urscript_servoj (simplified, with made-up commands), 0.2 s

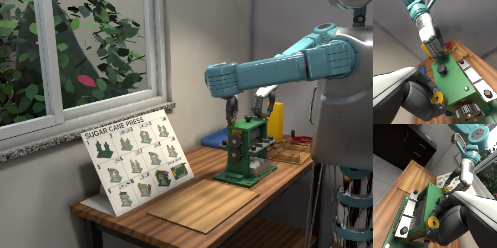R joints 103 42 -115 120 76 -34 17, 395 -73 237, 0 -1 -100, 39 92 -1, 22, tips 15 29 124, 21 66 125, 4 66 124. L joints 82 39 -87 99 92 -52 -20, 462 79 238, 0 0 -100, -24 97 0, 21, tips 16 -29 124, 21 -67 125, 4 -64 124. Torso joints 404. Base. Camera -343 1433 647, 58 -77 -26, -80 -60 -2
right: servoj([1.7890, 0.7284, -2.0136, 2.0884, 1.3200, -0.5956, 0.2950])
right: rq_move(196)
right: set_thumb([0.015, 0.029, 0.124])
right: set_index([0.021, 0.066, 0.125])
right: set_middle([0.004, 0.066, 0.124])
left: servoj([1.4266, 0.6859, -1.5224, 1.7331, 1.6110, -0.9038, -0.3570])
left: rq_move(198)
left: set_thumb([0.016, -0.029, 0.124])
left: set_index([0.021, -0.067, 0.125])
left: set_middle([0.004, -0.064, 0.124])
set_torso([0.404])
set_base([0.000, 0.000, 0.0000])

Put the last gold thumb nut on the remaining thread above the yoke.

right: servoj([1.6370, 0.7567, -1.8504, 2.1856, 0.9623, -0.8372, 0.7901])
right: rq_move(235)
right: set_thumb([0.018, 0.055, 0.114])
right: set_index([0.020, 0.048, 0.119])
right: set_middle([0.004, 0.058, 0.121])
left: servoj([1.4038, 0.6089, -1.4743, 1.5683, 1.8259, -1.0503, -0.7966])
left: rq_move(238)
left: set_thumb([0.018, -0.052, 0.116])
left: set_index([0.020, -0.052, 0.120])
left: set_middle([0.004, -0.061, 0.123])
